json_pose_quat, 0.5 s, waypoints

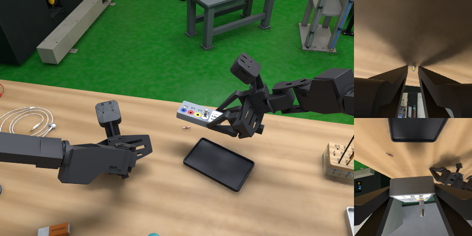R 436 -143 122, 19 80 -57, -96 28 8, 46. L 411 92 15, 66 32 -68, -43 91 1, 13. Camera -37 -131 595, 70 11 -71, 13 -99 -2
{"right": {"position": [0.436, -0.143, 0.122], "rotation": [0.347, -0.518, 0.720, 0.304], "gripper": 0.046}, "left": {"position": [0.411, 0.092, 0.015], "rotation": [0.392, -0.198, 0.894, 0.090], "gripper": 0.013}}

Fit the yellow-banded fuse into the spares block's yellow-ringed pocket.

{"right": {"rotation": [0.347, -0.519, 0.720, 0.304], "gripper": 0.036}, "left": {"position": [0.406, 0.093, 0.016], "rotation": [0.389, -0.194, 0.895, 0.102]}}
